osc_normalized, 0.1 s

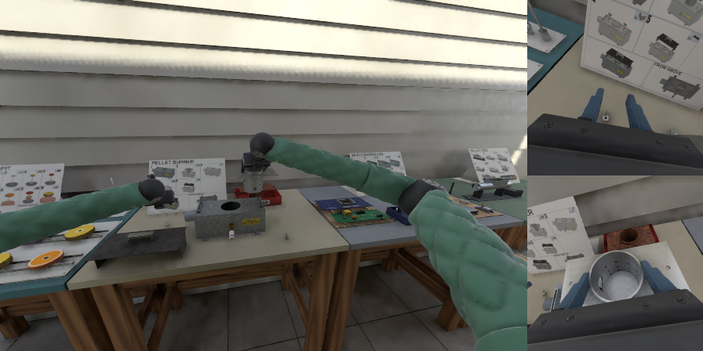R 917 -116 277, 78 6 -63, 7 -100 0, 88. L 978 299 115, 77 13 -62, 17 -99 0, 40. Base. Camera 158 -17 495, 93 -18 -31, -19 -98 0

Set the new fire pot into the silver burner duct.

[-0.024, 0.143, -0.024, 0.004, -0.002, -0.015, -0.40, 0.000, 0.003, -0.001, -0.004, -0.001, 0.000, 0.27, 0.000, 0.000, 0.000]
